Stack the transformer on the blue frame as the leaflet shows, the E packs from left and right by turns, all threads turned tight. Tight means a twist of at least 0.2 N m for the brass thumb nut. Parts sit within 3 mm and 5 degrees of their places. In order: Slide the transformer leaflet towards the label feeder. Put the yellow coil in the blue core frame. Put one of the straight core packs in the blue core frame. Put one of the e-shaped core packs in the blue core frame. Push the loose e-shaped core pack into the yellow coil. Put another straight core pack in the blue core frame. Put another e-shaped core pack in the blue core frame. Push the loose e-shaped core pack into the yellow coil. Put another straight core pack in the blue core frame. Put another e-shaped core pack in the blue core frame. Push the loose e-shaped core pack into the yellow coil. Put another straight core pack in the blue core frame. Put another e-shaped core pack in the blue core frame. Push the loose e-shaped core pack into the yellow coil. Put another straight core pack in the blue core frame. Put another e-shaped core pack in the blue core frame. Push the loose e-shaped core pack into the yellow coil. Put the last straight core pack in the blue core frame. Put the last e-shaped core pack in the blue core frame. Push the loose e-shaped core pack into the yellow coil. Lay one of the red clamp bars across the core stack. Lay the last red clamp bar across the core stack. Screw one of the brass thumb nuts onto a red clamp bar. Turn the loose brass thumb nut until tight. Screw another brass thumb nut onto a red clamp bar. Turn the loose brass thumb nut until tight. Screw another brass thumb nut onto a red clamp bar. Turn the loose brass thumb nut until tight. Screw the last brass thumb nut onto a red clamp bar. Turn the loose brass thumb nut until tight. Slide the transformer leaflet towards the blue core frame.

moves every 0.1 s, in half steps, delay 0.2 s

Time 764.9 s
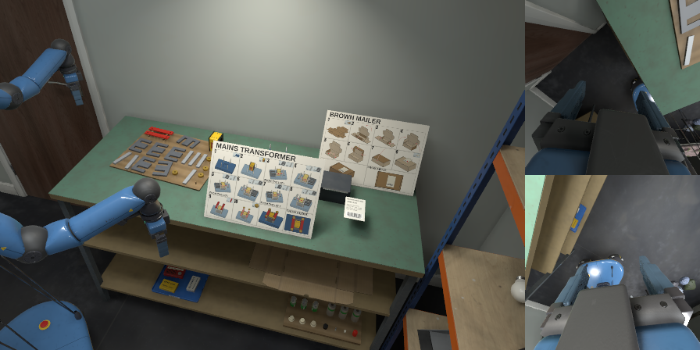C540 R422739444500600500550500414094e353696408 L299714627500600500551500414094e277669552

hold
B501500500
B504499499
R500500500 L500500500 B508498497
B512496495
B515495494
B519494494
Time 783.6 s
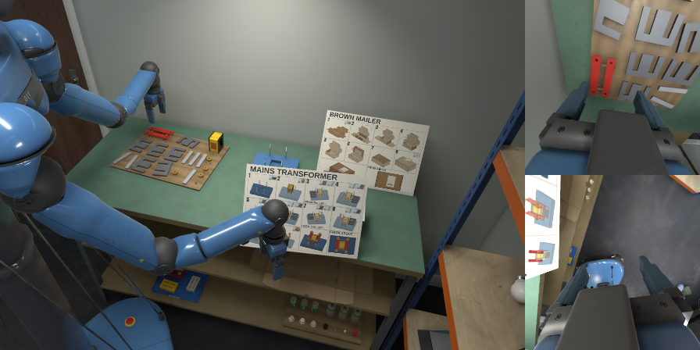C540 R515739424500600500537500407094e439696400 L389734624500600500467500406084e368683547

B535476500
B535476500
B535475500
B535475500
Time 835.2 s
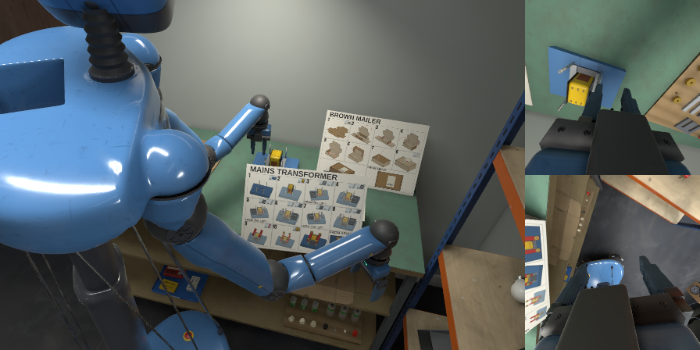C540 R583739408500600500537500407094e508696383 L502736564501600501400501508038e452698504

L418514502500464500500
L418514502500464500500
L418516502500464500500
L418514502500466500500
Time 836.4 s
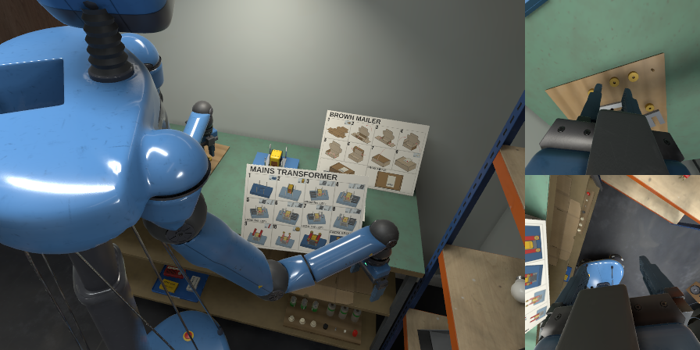C540 R583739408500600500537500407094e508696383 L447745566501600502427502432038e428707490

L418512502500464502500
L420514504500464500500
L420514504500464500500
L418514502500466502500
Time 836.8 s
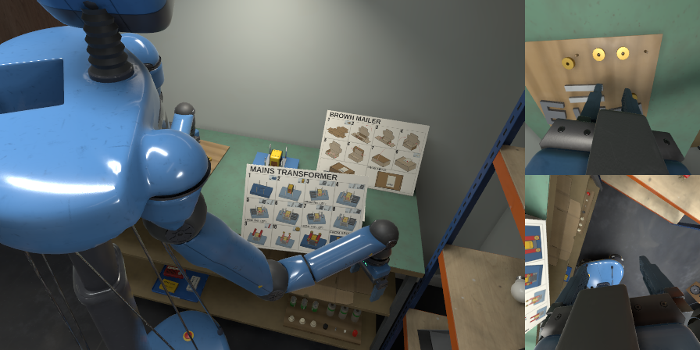C540 R583739408500600500537500407094e508696383 L429748567500600500448500414038e424708489

L420514502500466502500
L430512503500470500500
L442508501500474500500
L458506501500482502500
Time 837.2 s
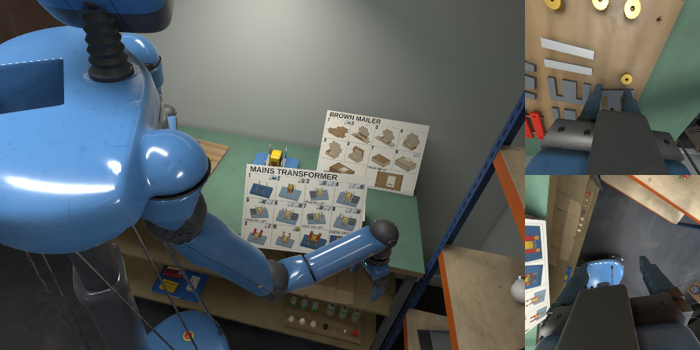C540 R583739408500600500537500407094e508696383 L411752567500600500473500404038e420708489

L474504501500490502500
L486500502500494500500
L492500501500496500500
hold
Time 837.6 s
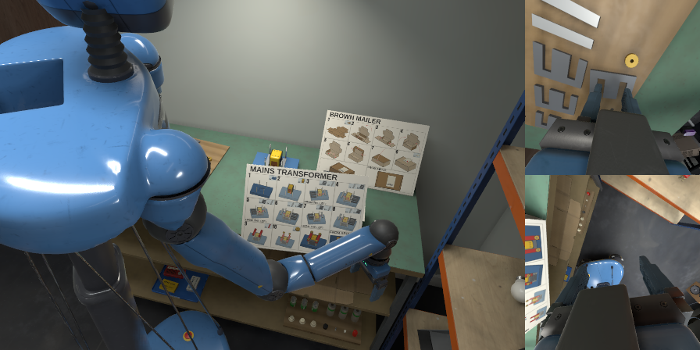C540 R583739408500600500537500407094e508696383 L401753568500600500487500401038e417707490

hold
hold
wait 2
L496518500
L494534499
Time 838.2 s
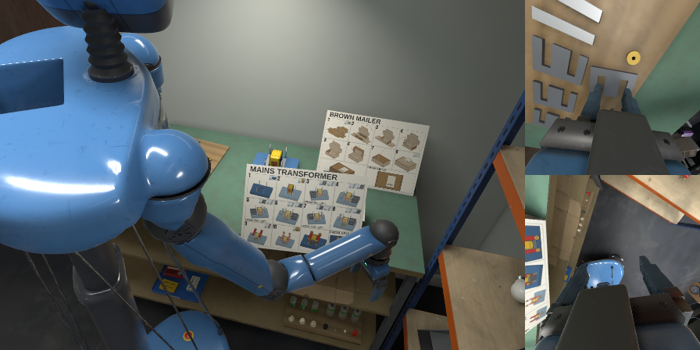C540 R583739408500600500537500407094e508696383 L400753568500600500489500401038e417707491

L496536498
L496532500
L498528500
L500522500
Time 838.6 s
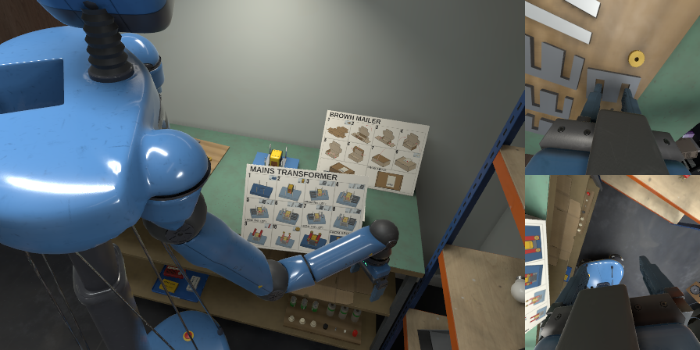C540 R583739408500600500537500407094e508696383 L399760568500600500489500401038e417708490

L504512500
L504502500
L506500499
hold
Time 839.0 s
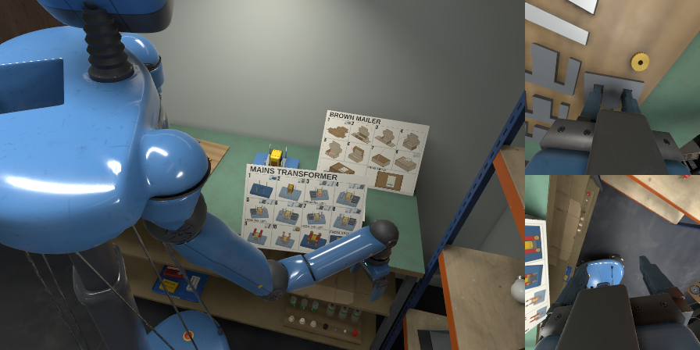C540 R583739408500600500537500407094e508696383 L399764568500600500489500401038e417708490

hold
L502498500500500500462
hold
hold
hold
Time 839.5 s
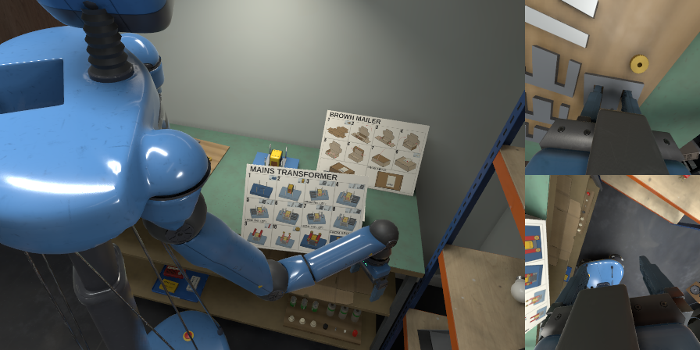C540 R583739408500600500537500407094e508696383 L400764568500600500489500401038e417708490

hold
hold
hold
hold
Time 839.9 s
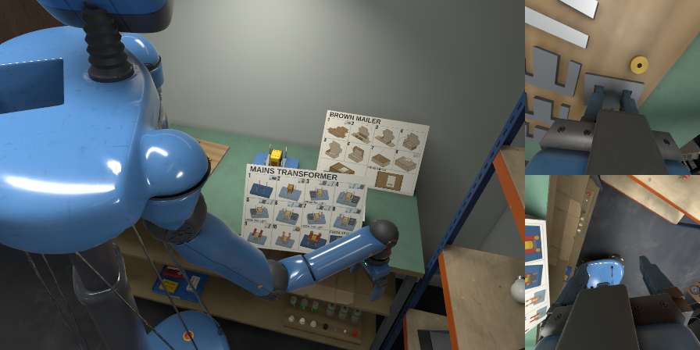C540 R583739408500600500537500407094e508696383 L400764568500600500489500401032e417708489

L502472500
L508446499
L536440502
L570446499500502500500
L603458500
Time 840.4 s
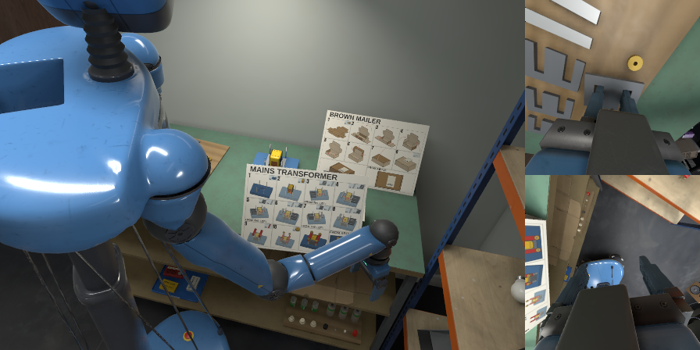C540 R583739408500600500537500407094e508696383 L402757568500600500489500401032e418708490

L623468501500504500500
L629472500
L629474500502504498500
L629474502504504498500
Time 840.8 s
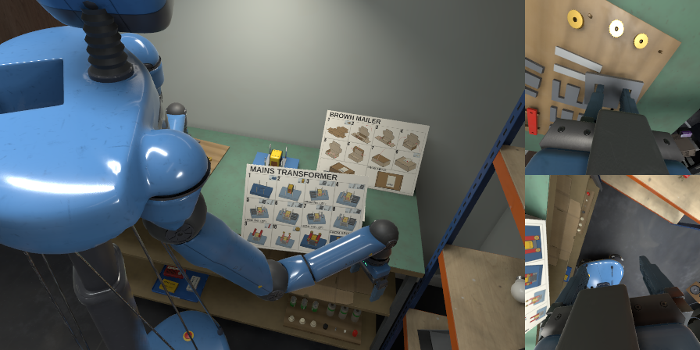C540 R583739408500600500537500407094e508696383 L422749568499600500487500401032e422708489

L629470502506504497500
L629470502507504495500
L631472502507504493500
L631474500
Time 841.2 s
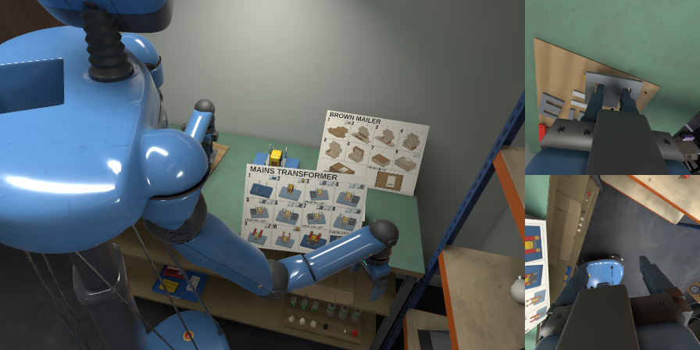C540 R583739408500600500537500407094e508696383 L454743568500600504484504401032e429707492

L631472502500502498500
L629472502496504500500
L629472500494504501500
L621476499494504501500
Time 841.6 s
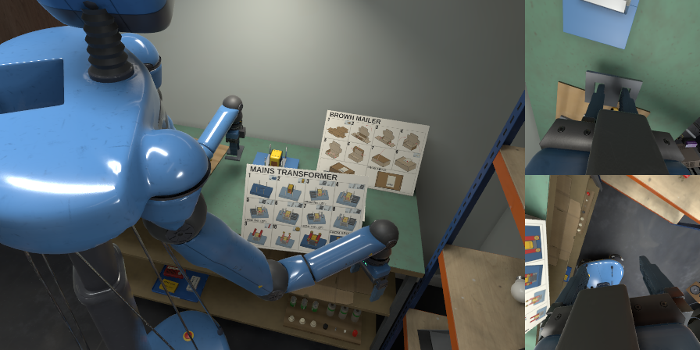C540 R583739408500600500537500407094e508696383 L483737568502600505482506402017e440703498

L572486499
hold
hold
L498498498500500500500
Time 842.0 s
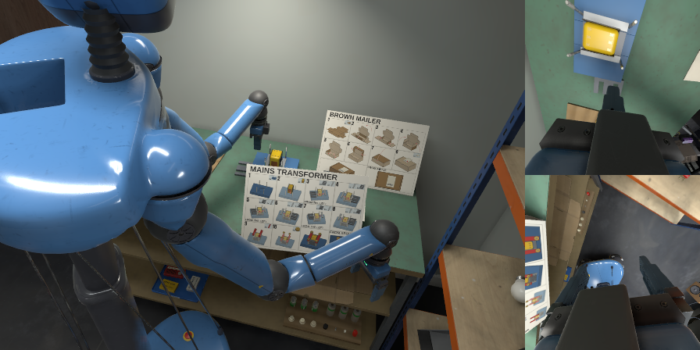C540 R583739408500600500537500407094e508696383 L503733568501600502479502402000e454696507

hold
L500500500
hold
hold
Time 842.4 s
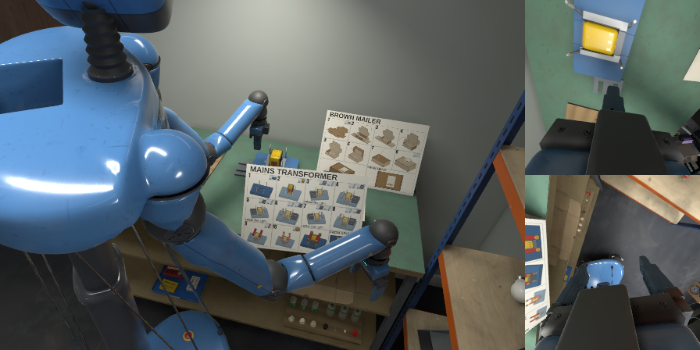C540 R582739408500600500537500407094e508696383 L503733568501600502479502402000e454695507

L481520506500500500538
L459544513498498500500
L446564519
L442570519498498500500
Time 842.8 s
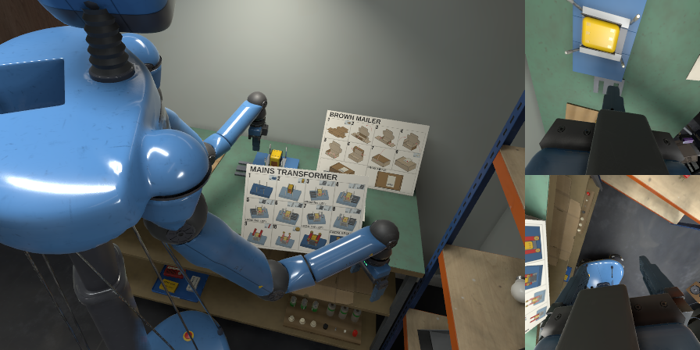C540 R583739408500600500537500407094e508696383 L500736569501600502480502402000e453696506

L455566514498498502500
L475552509
L488536503
L496522500
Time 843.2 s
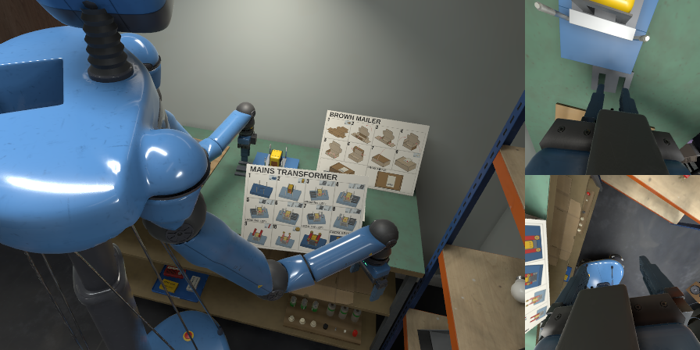C540 R583739408500600500537500407094e508696383 L490749572500600500481500402030e447699505

L500512500
L500506500
L500502500
hold
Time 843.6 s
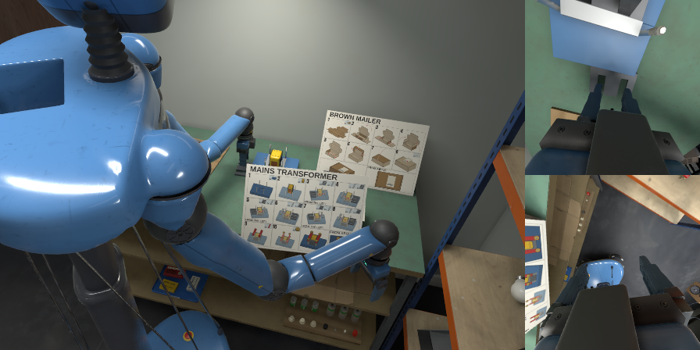C540 R583739408500600500537500407094e508696383 L489755573500600500481500402038e446699505

hold
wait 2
L498516500
L496534500
L496536500500498500500
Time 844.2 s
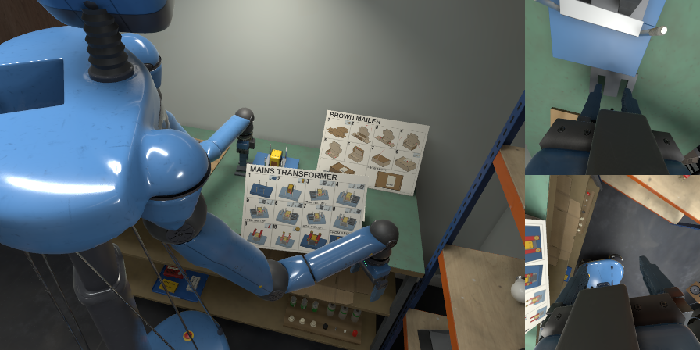C540 R583739408500600500537500407094e508696383 L489756573500600500481500402038e446699505

L496530500
L498526500
L500522500
L504512500
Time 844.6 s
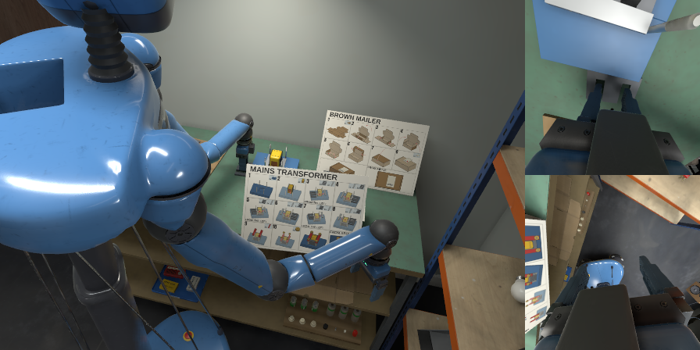C540 R583739408500600500537500407094e508696383 L488763573500600500482500402038e446699505

L506504499
L506500499
L504500498
hold
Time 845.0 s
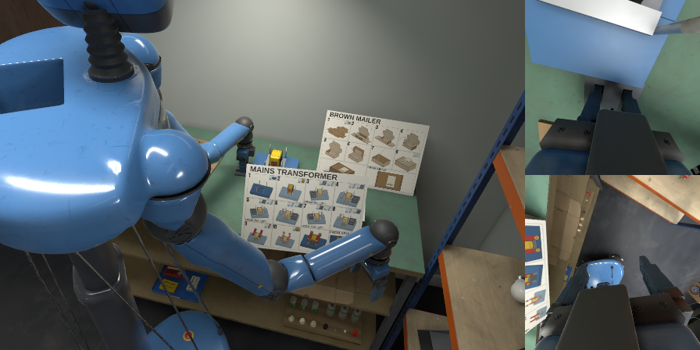C540 R583739408500600500537500407094e508696383 L489766573500600500482500402038e446699505

hold
L502498500500500500462
hold
hold
L500500500
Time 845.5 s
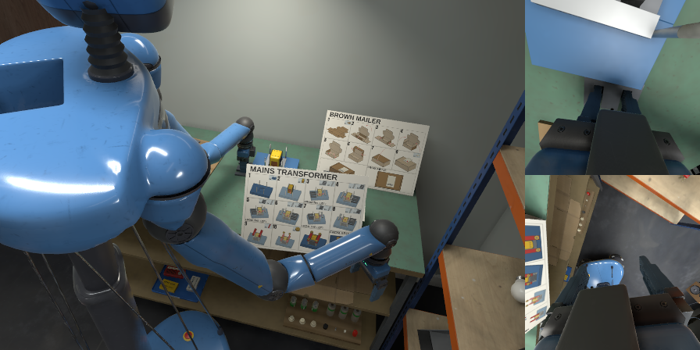C540 R583739408500600500537500407094e508696383 L489766572500600500482500402038e446699505

hold
hold
hold
hold
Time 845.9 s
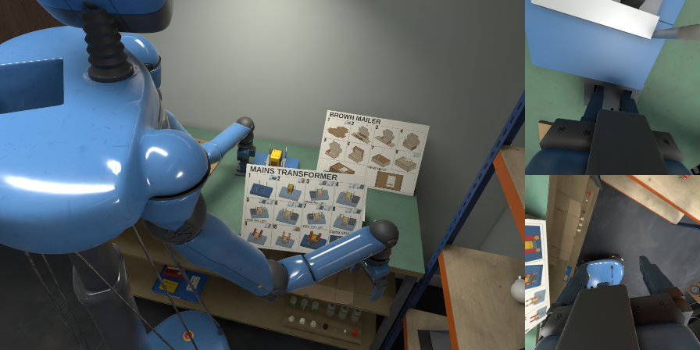C540 R583739408500600500537500407094e508696383 L489766572500600500482500402032e446699505

L496490500
L494478501
L494456503
L498436500
L504426500
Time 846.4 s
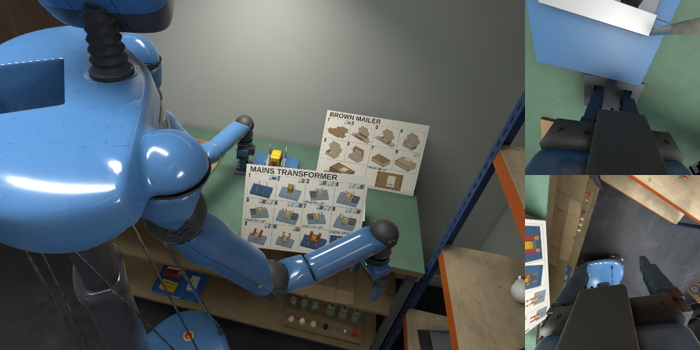C540 R583739408500600500536500407094e508696383 L489763573500600500482500402032e446699505

L510424499
L520424498
L532430496498502500500
L556434497
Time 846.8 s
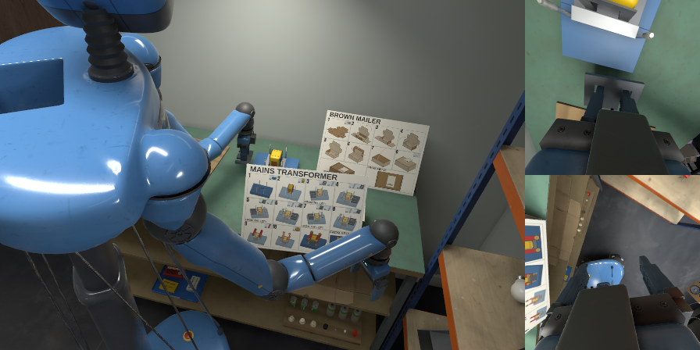C540 R583739408500600500537500407094e508696383 L490747573500600500482500402032e446699505

L576438495500502500500
L592452491500504500500
L603466489500504498500
L608472491500504498500
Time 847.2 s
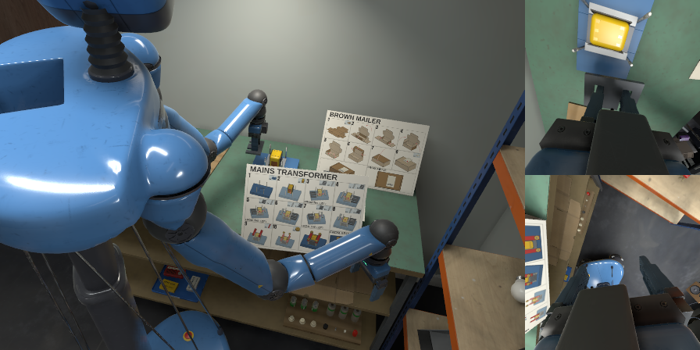C540 R583739408500600500537500407094e508696383 L503734572500600500480500402032e454694510

L608474491
L608474491502504500500
L604474491
L586478492500502498500
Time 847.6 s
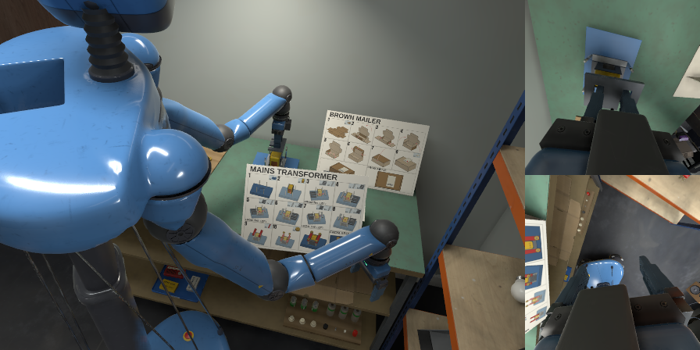C540 R583739408500600500537500407094e508696383 L527728569500600499478499403032e469683514

L564484494500502498500
L532490498
L508494499
L498496500
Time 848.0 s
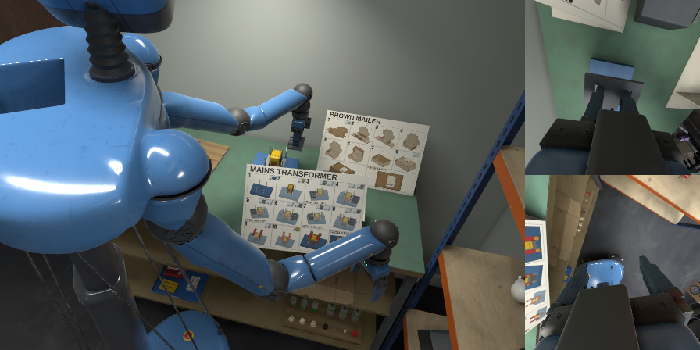C540 R583739408500600500537500407094e508696383 L544725568500600500476499403032e482667517

hold
hold
hold
R500504498 L500500500
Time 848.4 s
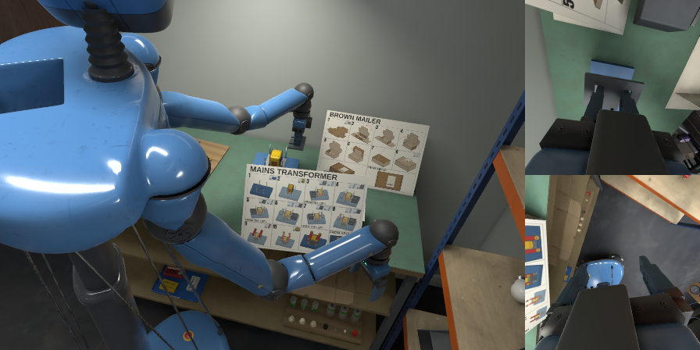C540 R583739408500600500537500407094e508696383 L545724568500600500476500403032e483666517

R500514500e500514500 L500510500e500514500
R498526500e500530500 L498526498e500532500
R498538500e500540500 L498540498e500542500
R500548500e498542500 L500546500e500540500
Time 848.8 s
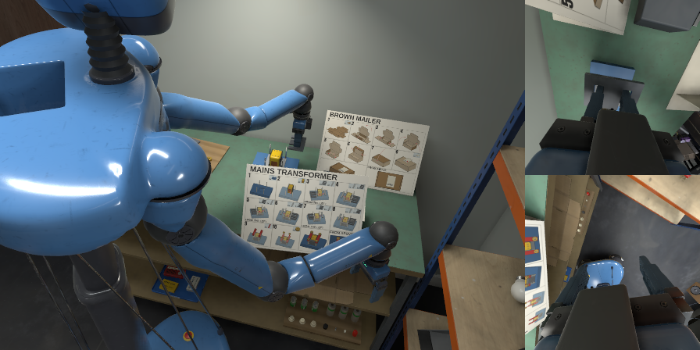C540 R583740408500600500536500407094e508697383 L545726568500600500476500403032e483667517

R500550498e498542500 L500546500e500540500
R500542498e500540500 L500540500e500540500
R498540498e500540500 L500538500e500540500
R498538498e500540500 L498536498e500540500
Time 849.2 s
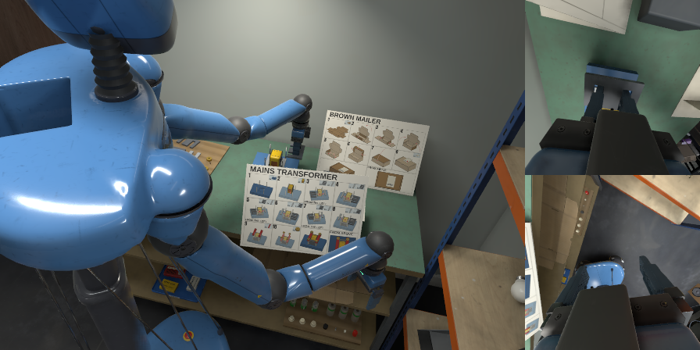C540 R583751408500600500537500407094e508706383 L545736568500600500476500403032e483676517

R498536500e500540500 L498534498e500540500
R500536500e500540500 L500534500e500540500
R500540500e500542500 L500538500e500540500
R500540498e500540500 L500538500e500540500
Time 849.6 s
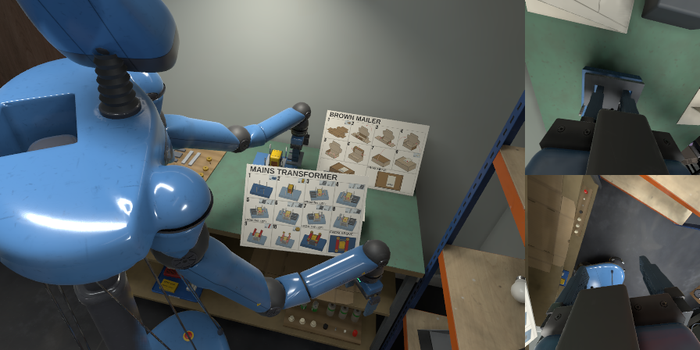C540 R583760408500600500537500407094e508715383 L545746568500600500476500403032e483685517

R500534498e500540500 L500530500e500540500
R500520500e502532502 L500516500e500534500
hold
R498498500 L498496498
